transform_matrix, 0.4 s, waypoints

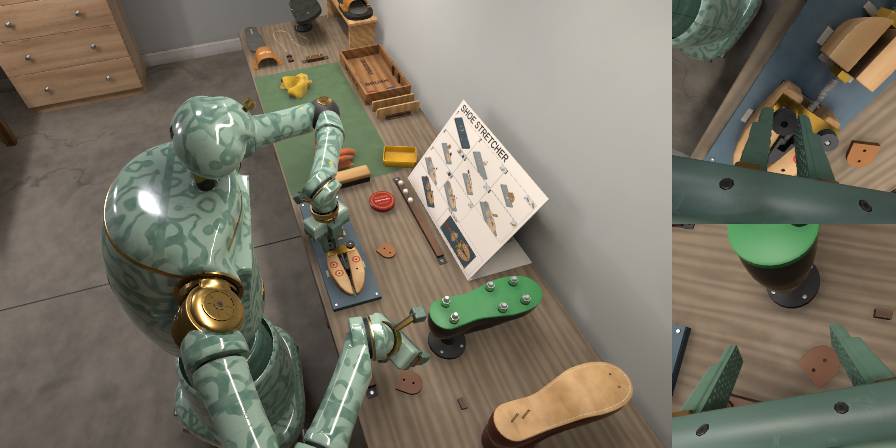R 474 -246 120, 50 29 -82, 50 -87 0, 84. L 349 80 80, 4 -2 -100, 87 50 2, 21. Base. Camera 292 -664 1015, 7 66 -75, 99 -15 -4
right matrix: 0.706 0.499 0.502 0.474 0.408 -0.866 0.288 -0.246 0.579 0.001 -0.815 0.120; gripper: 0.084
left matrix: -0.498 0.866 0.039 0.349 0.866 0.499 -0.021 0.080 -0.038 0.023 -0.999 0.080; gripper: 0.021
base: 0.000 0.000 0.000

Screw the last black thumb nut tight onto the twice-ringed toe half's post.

right matrix: 0.706 0.499 0.502 0.474 0.408 -0.866 0.288 -0.246 0.579 0.002 -0.816 0.120
left matrix: -0.498 0.866 0.046 0.349 0.866 0.499 -0.026 0.081 -0.045 0.027 -0.999 0.072; gripper: 0.000
